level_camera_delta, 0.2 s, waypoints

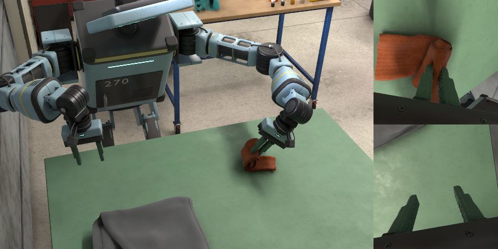R -292 917 1091, 11 99 1, -98 11 -15, 58. L 239 1034 1267, -58 82 1, -81 -58 4, 12. Base. Camera 1091, 0 59 81, 100 0 0

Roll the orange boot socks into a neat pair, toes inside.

R499500500 L508502499501501510497 B500500500
